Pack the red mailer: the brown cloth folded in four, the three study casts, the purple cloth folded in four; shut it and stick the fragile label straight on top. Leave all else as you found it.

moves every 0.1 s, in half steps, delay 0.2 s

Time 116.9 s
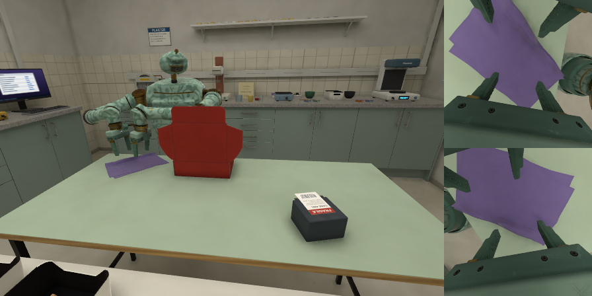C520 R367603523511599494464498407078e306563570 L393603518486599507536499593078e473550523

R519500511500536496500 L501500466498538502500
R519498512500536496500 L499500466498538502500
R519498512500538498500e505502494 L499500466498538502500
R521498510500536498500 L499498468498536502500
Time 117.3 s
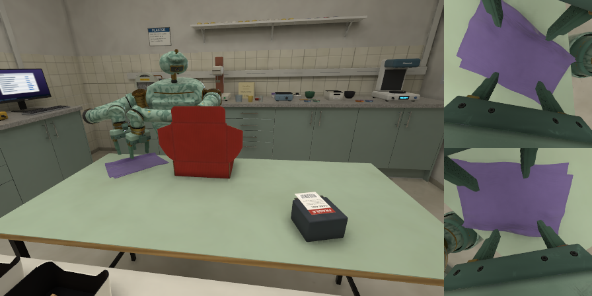C520 R371603525511599490439499421078e306561569 L393603511487599511561499579078e470553524

R519500509500532498500 L502500470498532502500
R513498507500526498500 L500500478500524500500
R509500507502516498500 L501500486500516500500
R504498504500508498500 L500498494498508500500
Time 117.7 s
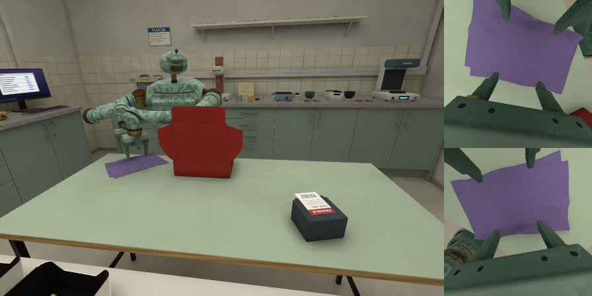C520 R375603527509599487421499439078e307561567 L394603504489598514579500561078e466554525

R502498502
R500498502500500500500
hold
R500502502 L502500502
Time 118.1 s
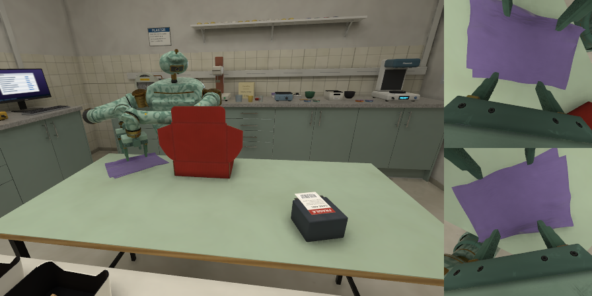C520 R376602528509599487417500444078e307561567 L393603502490599514582500557078e464554526

R498514504500496500500 L502512506500496500500
R497528508500494500500 L501528512500494500500
R495546512500490500500 L501546518500490500500
R493556515500488500500 L504556524500488500500
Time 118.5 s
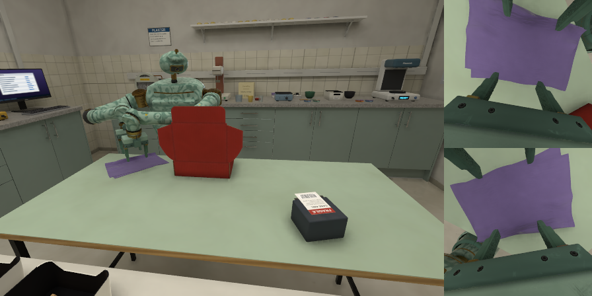C520 R376605528509599487419500442078e307561567 L394605503490599514581500559078e465555525

R495550512500492500500 L505550518500492500500
R497538508498496500500 L503538510500496500500
R498524504 L500524504
R500514502 L500514502
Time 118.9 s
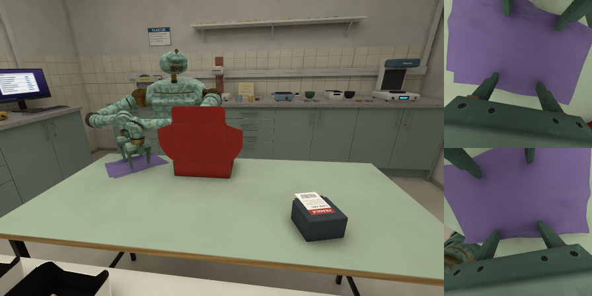C520 R374615531510599488423500437078e306568572 L394616507489599513577500563078e467561526

R500506500 L500506502
hold
L500504500
hold
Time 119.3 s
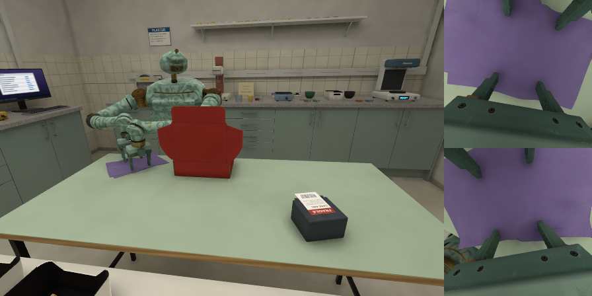C520 R374618531510599487423500436078e306570573 L394618507489599513577500564078e467563527

R502504500500500500491 L500504502500500500491
hold
R502504498500500502491 L498506502
R502504498500500502491 L498506502500500502491
R500504498500500500491
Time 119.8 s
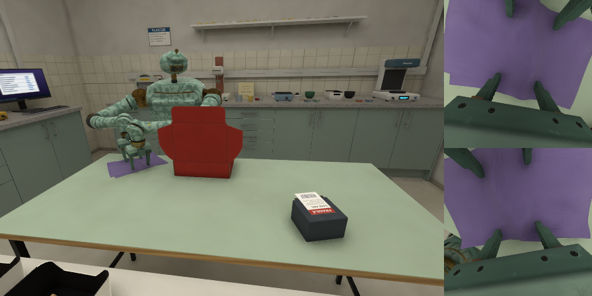C520 R375618531511599488423500436065e306570573 L394618507489599513577500564070e467563527

R498504498500500500491 L500506500500500500491
R498504500500500500491
R500504500500500500491 L500506500500500500491
R500504500500500502491
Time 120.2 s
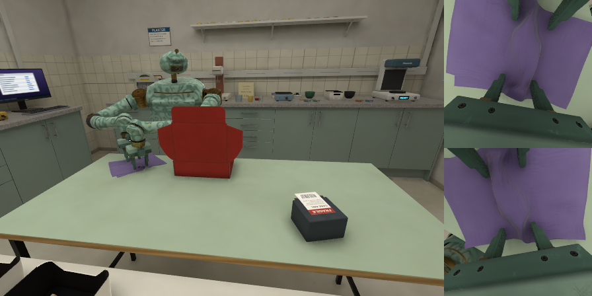C520 R375618531510599488423500436052e307570573 L394618507489599513577500564052e467563527

R500504500500500502491 L500506500500500500491
R500504500500500500491
R498504498500500500491 L500506502500500500491
R498504498500502500491
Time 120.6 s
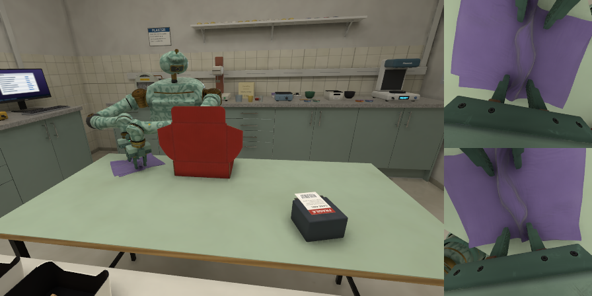C520 R375618531510599488423500436030e307570573 L394618507489599513577500564035e467563527

L500506500500500500491
R500504502500500500491
L500506500500500500491
R498504500500500502493
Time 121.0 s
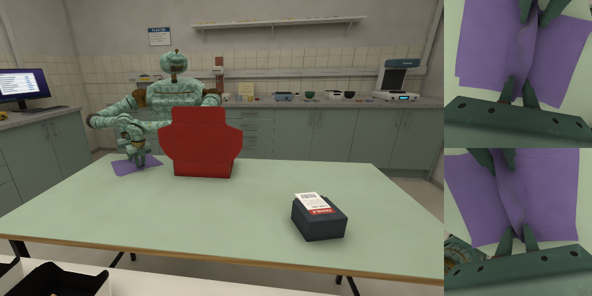C520 R375618531510599488423500436022e307570573 L394618508489599513577500564019e467563527

L500506500500500500495
R500504502500500500497
L502506500500500500497
R500504502502500500497
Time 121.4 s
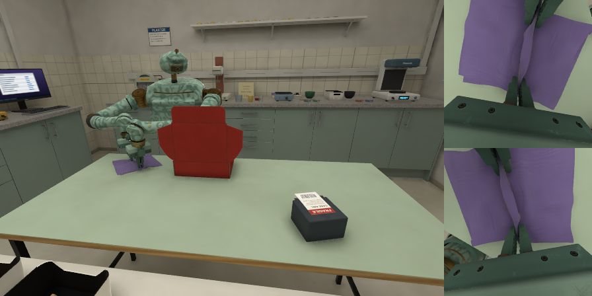C520 R375618531510599487423499436003e307570573 L394618508489599513577500564005e467563527

hold
hold
R500502502 L502502498
R500496502 L502498498
R498480504 L502480498
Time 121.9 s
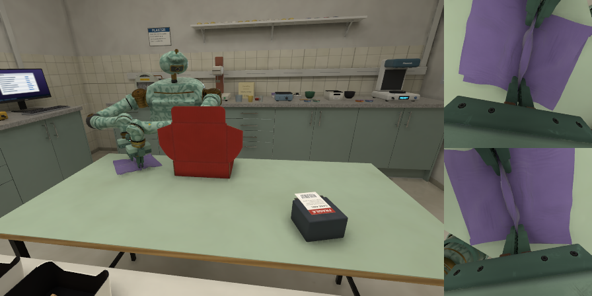C520 R375618531510599487423500436003e307570573 L394618508489599513577501564004e467564527

R498458504 L502458500
R500428502 L502428500
R502406500 L504406500
R504396500 L506394500
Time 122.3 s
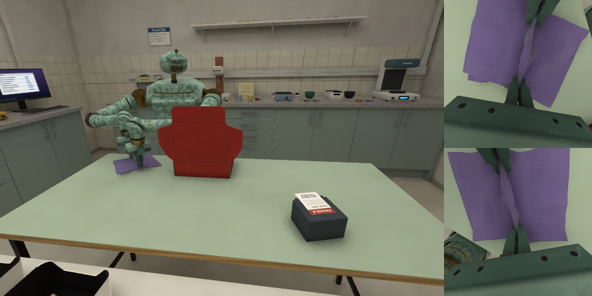C520 R374613531510599488423500436003e306567572 L394614507489598513577500564004e468561526

R508396499500498500500 L510394501500498500500
R524406494496492498500e514448469 L528404500498492500500
R543420488492486497500e527464460 L552418498494486500500
R565434481486478495500 L578434496492480503500
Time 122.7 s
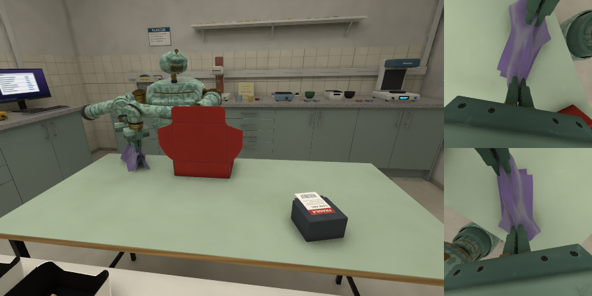C520 R375592530510599487423500436003e306554567 L395594508488599513576501565004e469549523

R578444478483474493500 L594444496492476503500
R582448477481472493500 L602448498492474503500
R582450477479472494500 L602448498490474503500
R584450477479474492500e562498453 L602450498490474503500
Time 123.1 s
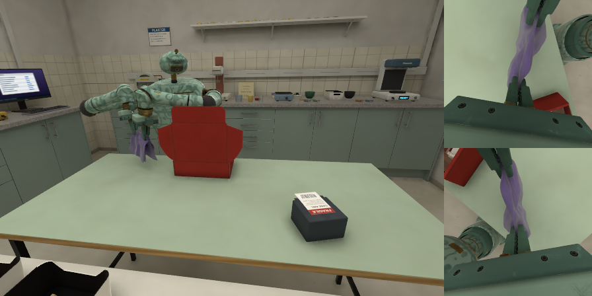C520 R388578527516597481433496426003e313547557 L409579507485599505567506574004e486539521

R586452477481474491500 L604452498490472501500
R588460473482472495500 L606460493488472503500
R590468469480474498500 L607468489486474503500
R595480462478476500500e585516463 L611480483482476503500
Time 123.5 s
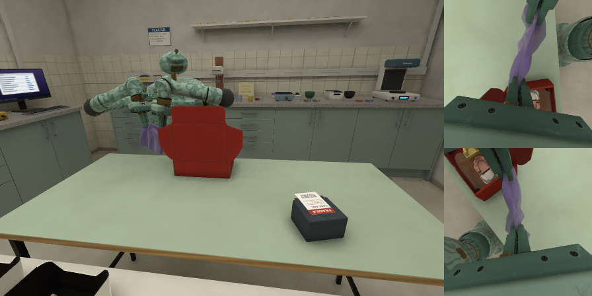C520 R403568522524593472447489416003e326545547 L428570506483598496553513584004e508532524

R599492458478476502500e596524466 L613492479480476504500
R601500456476476504500e598526472 L612498477478476506500
R603502454476476506500e599526480 L612500475478476506500
R600502452476478506500e599528488 L612502473478476506500
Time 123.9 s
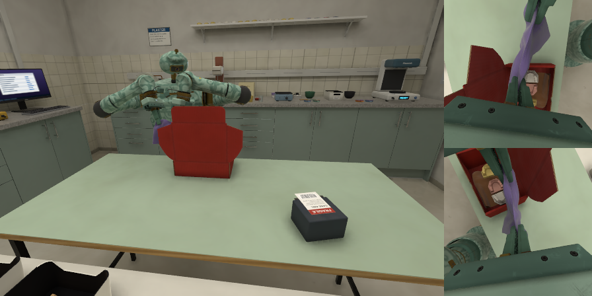C520 R423563515531589465464477410003e345547539 L450564504481596482536524590004e530532534

R596506450474480506500 L606506471478478506500
R584520445474484504500 L593518460476482504500
R571534438474490504500 L578532450476488504500
R553550441478496502500 L560548447480494504500
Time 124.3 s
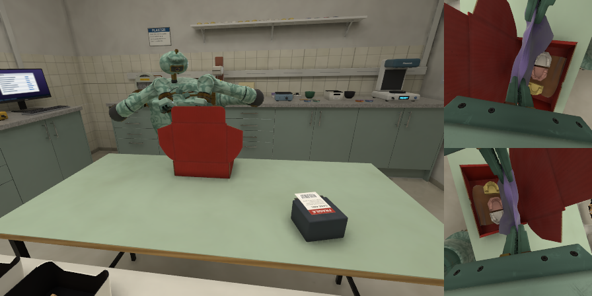C520 R448564504533583456483459410003e366552536 L477565498481590462517542589004e548538550

R539560457486498501500 L545558458488498501500
R523566488504500500500 L529566490504498498500
R514568521520502496500 L518568523520498496500
R508570544530502496500 L512568543532500495500
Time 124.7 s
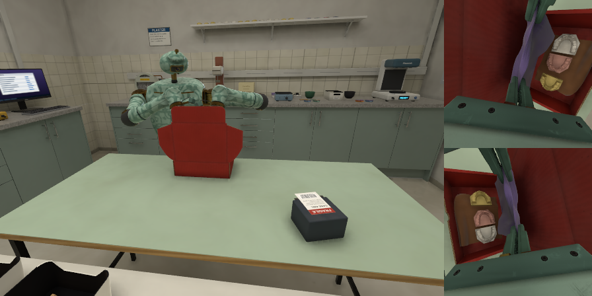C520 R460571493534578447489448415003e378559538 L489573489481584450511553584004e555544560

R504570554536500495500 L508568553538500493500
R503568558540500495500 L507568558540500493500
R503568558540500495500 L507566558540500493500
R503566556538500495500 L507564558540500495500
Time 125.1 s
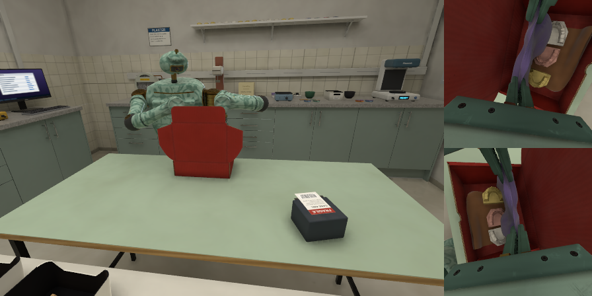C520 R464587500537585462487465407003e380566540 L494589495484593466512536593004e556547561

R502560552536500495500 L506558554538500495500
R499546540528500498500 L505544540528500496500
R498530526520500498500 L502528526518500497500
R497516512 L501514514510500497500
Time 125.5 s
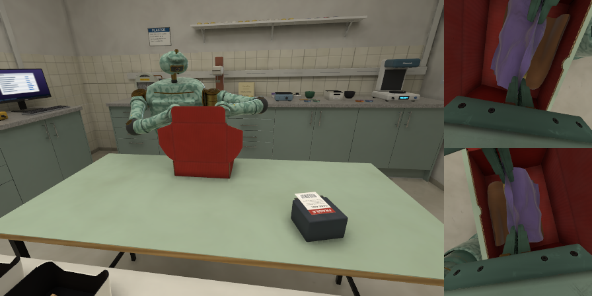C520 R466601511540591486487491401003e380573543 L495602507487599493513509599004e555549560

hold
hold
hold
hold
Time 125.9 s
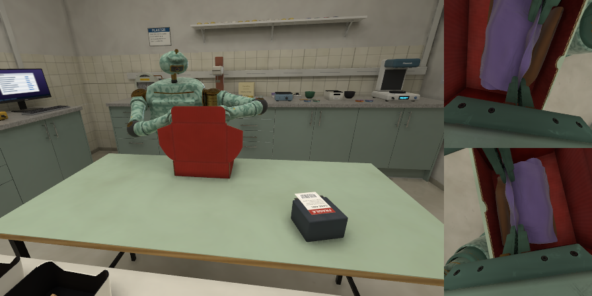C520 R466604515541591494487500401003e380575544 L496606511488599501513501599004e554550559

R494504500500502500521 L498502502502500498520
hold
R496502500 L498500500500502500500
hold
R500492500 L498492500500500500500
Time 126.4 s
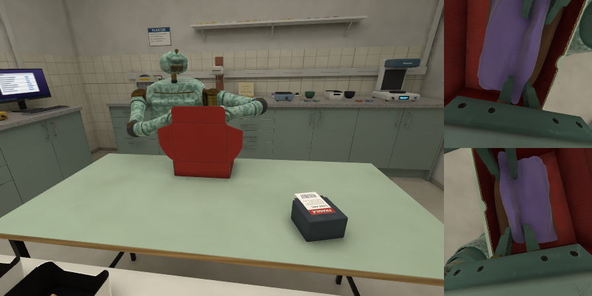C520 R466605515541591494486500401024e379576544 L496607511489599501513500599024e554550559

R500482500 L498478502
R498462500 L498456502
R498442502e507468487 L498434502
R500436502e509464487 L500432500
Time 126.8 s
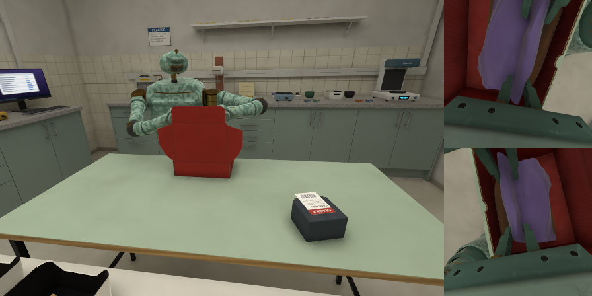C520 R466603515541591494486500401024e379575543 L496605511489599501513500599024e554549559

R500448502500498500500 L500446500
R500470500 L500468500
R500486500 L498486500
hold
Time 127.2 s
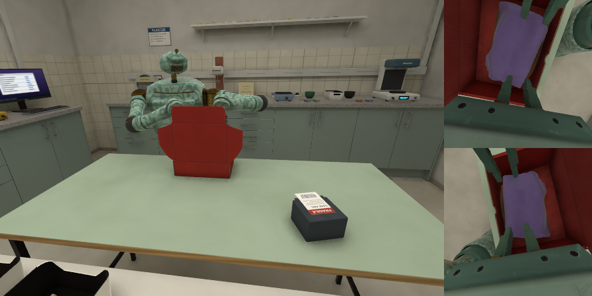C520 R466591515541591494486500401024e380568541 L496592511489599501513500599024e554545559

L500498502
hold
B500501500
B498506500
B496513500
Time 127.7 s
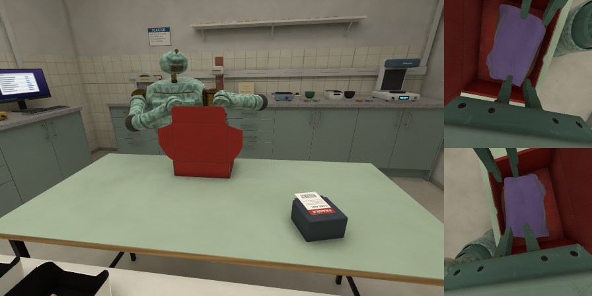C520 R466590515541591494487500401024e380567540 L495590511489599501513500599024e554544558

B494520500
B493526499
B491532499
B489536499
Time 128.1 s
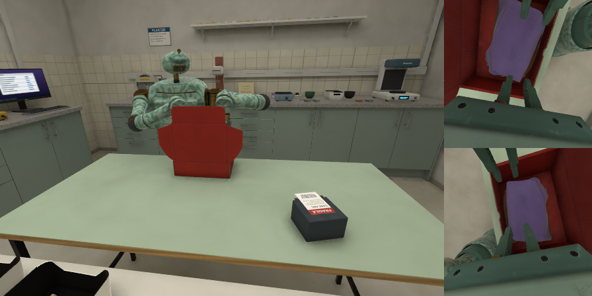C520 R471590516541591494487500401024e385567541 L500590511489599501513500599024e559544559

L502500502 B488540500
B488543500
B487546499
B486547499
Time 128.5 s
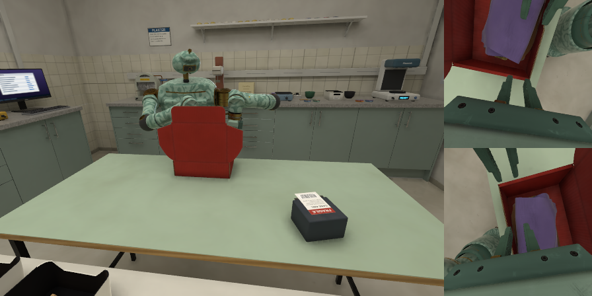C520 R486590518541591494487500401024e400567544 L516590514489599501513500599024e575544561

B486547499
B487545499
B488543499
B489540499
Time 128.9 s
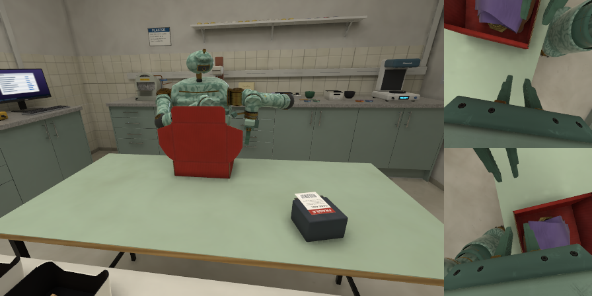C520 R506590521541591494486500401024e421567547 L536590517489599501514500599024e595544564

B489536500
B491531500
B493526500
B494519499
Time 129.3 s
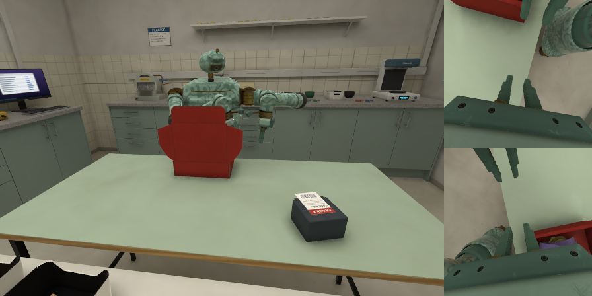C520 R524590524541591494486500401024e438567550 L554590520489599501514500599024e612544567

B496513499
hold
hold
hold
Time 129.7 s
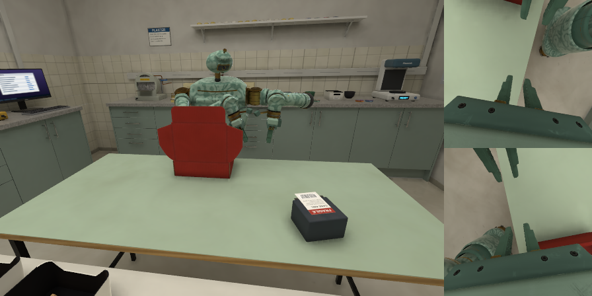C520 R532590525541591494486500401024e447567552 L562590521489599501514500599024e621544568

hold
hold
hold
hold
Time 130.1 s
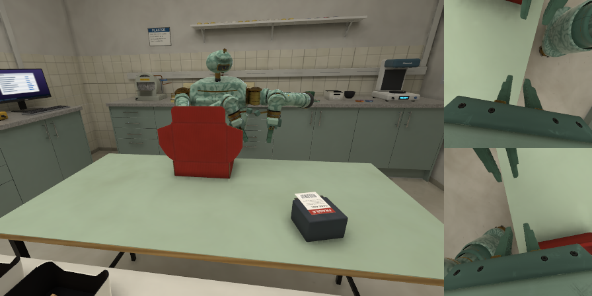C520 R532590525541591494486500401024e447567552 L562590521489599501514500599024e622544568

R486496499500500496516 L493492493500500504516
R469492494499500492500 L486484479501500512500
R443486489497500484500 L473472462504500520500
R423482486496500478500 L462462447504500528500
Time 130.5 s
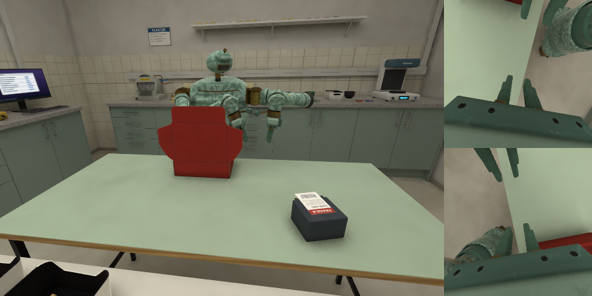C520 R533590525541591494486500401024e446567552 L562590521489599501514500599024e621544568

R406478484496500474500 L453454438505500534500
R400478482496500472500e404546532 L452452434505500536500
R400478480496500472500e411546539 L452450432505500536500
R400478482498500472500e417540543 L452450432505500536500
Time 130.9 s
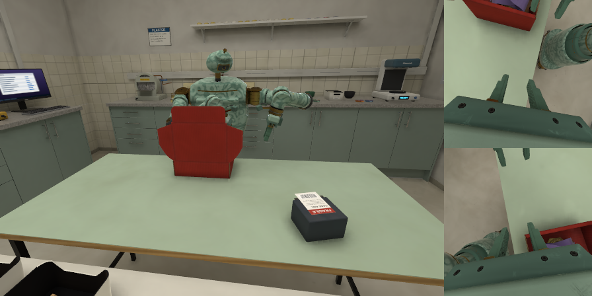C520 R517586522555583492486499401040e429574554 L555582510469595505514500599040e617545561

R398476482498500472500e423534544 L452450432505498536500
R398476482496500474500 L452450432505498536500
R398476480496500480500 L452452432505498536500
R398476480497500486500 L452450432503500534500
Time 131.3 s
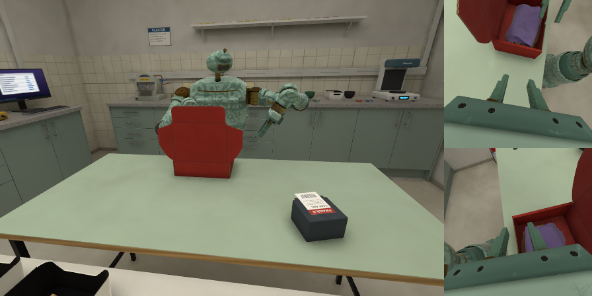C520 R496581518571570490486500401040e411583563 L545572494446583508514499599040e608545551

R398478482 L454452431502500530500e420498452
R396476482500498498500 L457454435502498524500e410496453
R396476482 L466468453501498514500e421494464
R398476482 L477478470501498508500e442490477
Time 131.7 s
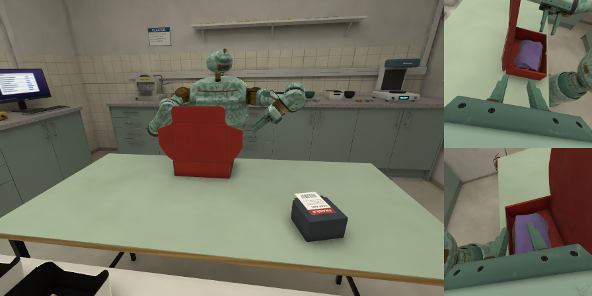C520 R474576514578562488486499401040e397583570 L535561479427567511514500599040e593544541

R398474484 L489490487e469494488
R398476482
R400476480
R402478476
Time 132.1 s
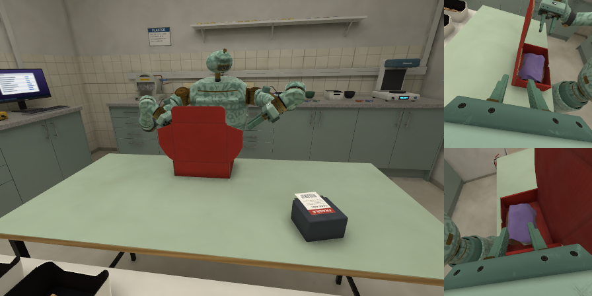C520 R452571510578561489487500401040e387576573 L530556472422561511514500599040e580542535

R401476472
R405476468
R423474460
R446472452
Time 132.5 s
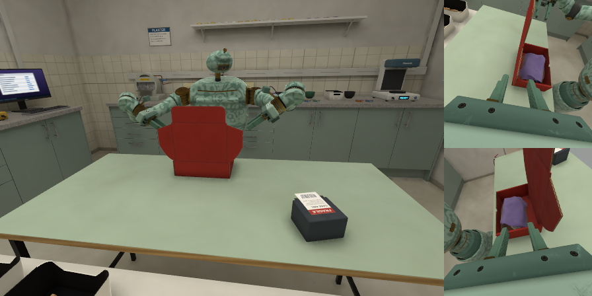C520 R430566505578561490487500401040e382567574 L530557472422562510513500599040e580543535

R483470443
R513470439500500502500
R526476450
R525484466
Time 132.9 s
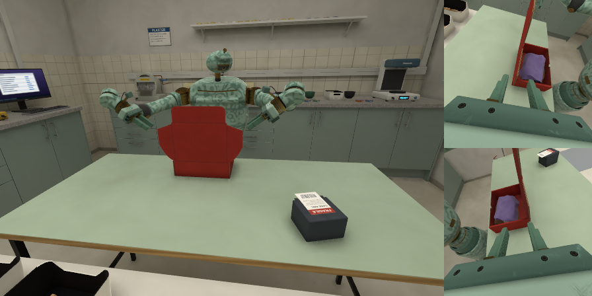C520 R417560495579561490487500401040e386555566 L530557472422562510513500599040e580543535

R515492483
hold
hold
hold
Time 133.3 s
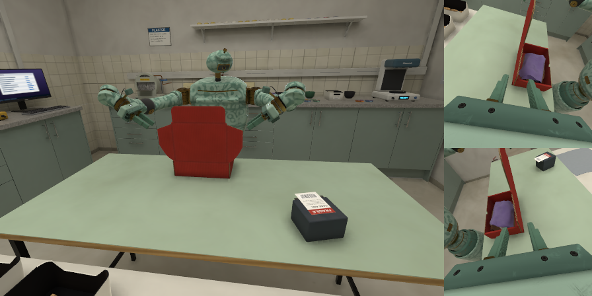C520 R422556487578561490487500401040e394547559 L530557472422562510513500599040e580543535

R510506499 L492504503
R520514498 L482514503
R530522498 L470524504e492530499
R538528497 L462528505e490534499
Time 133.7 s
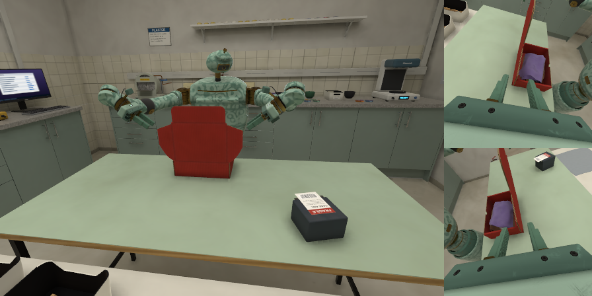C520 R422557486578562489487500401040e394547559 L529557472422562510513500599040e580543535

R540530495 L460530507
R538528495 L464528507
R530520498 L472522506
R520514500 L480514506
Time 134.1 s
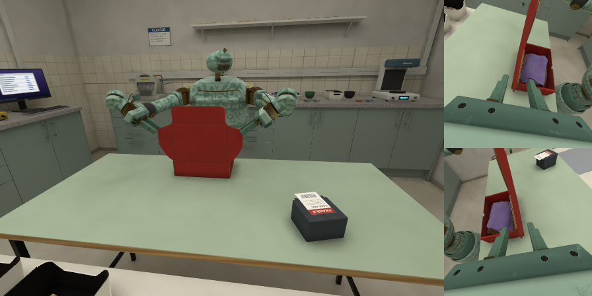C520 R430563485578562489487500401040e396553559 L522563473422562511513500599040e578549535

R510508501 L488506503
hold
hold
hold
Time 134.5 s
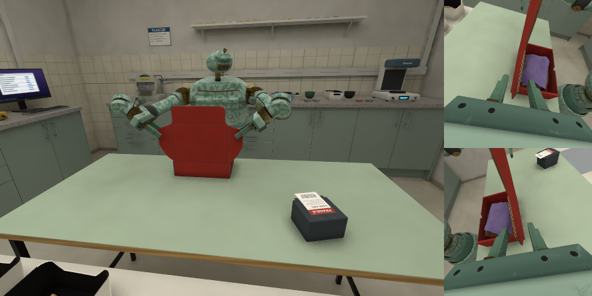C520 R434566485578562489487500401040e397557559 L517567474422562511513500599040e577552535

R500498502500500500466 L500498502500500500467
hold
hold
hold
hold
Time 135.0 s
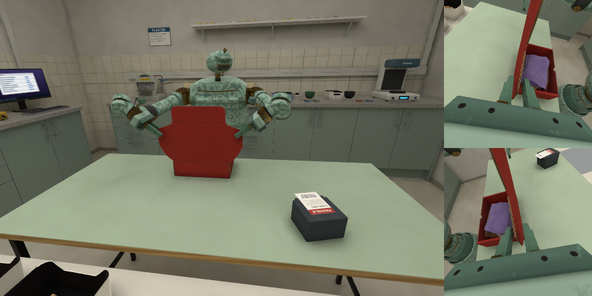C520 R434566485578562490487500401022e397557559 L517567473422562511513500599019e577552535

L500498502500500500497
hold
L500498502500500500504
hold
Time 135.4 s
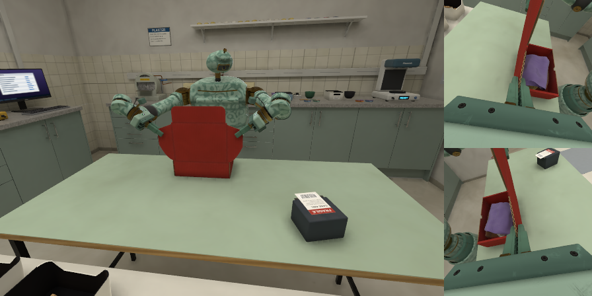C520 R434566485578562490487500401003e397557559 L517567473422562511513500599003e577552535

hold
hold
hold
R500498502500508500500 L500498504500492500500
R500498506500516500500e482530520 L501498508500484500500
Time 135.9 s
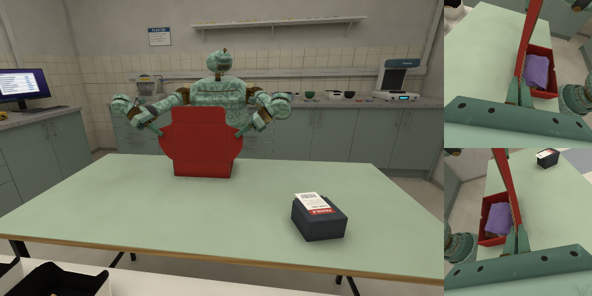C520 R434566485578562490487500401003e397557559 L517567473422562511513500599003e577552535

R501498512500526500500 L503498512500474500497
R503498514500534500500 L501498514500468500503
R503496516500538500500 L501498516500464500500
R505496516500538500500 L499498518500462500500
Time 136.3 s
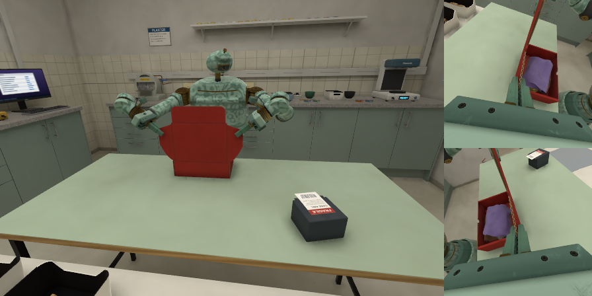C520 R435566486576562479473500404003e393562562 L517567475421562499499500600003e584556538

R505496514500538500500 L497500518500462500500
R507496513500538498500 L497500516500462500500
R507498513500538498500 L495498516500464500500
R509498513500538500500 L493498517500464500500
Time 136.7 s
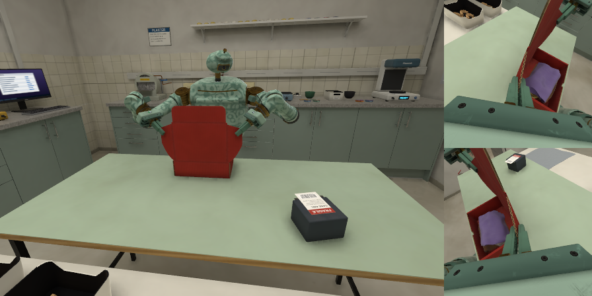C520 R436566489567562459447500415004e386569571 L517567478425562477471500596003e595560545

R511496511500536500500e491512517 L493498515500462500500
R511496511500536500500 L491500515502462502500
R513498509500538500500 L489500513502464502500
R513500509500538500500 L489500513500464500500
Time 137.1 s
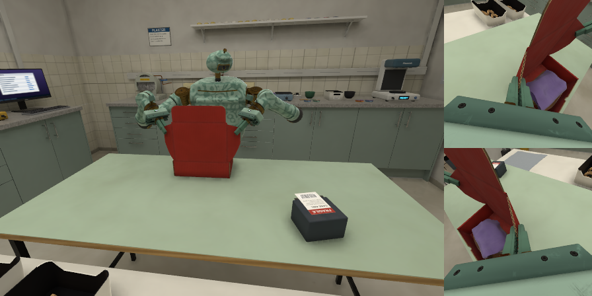C520 R438566491553562442426500433004e382573577 L516567481434562457446501584003e601560549

R515498509500536498500 L489498513500464500500
R515498511498536498500 L489500515500464502500
R515502513496536498500 L487504517496464502500
R517504515494536498500 L488504519492464503500
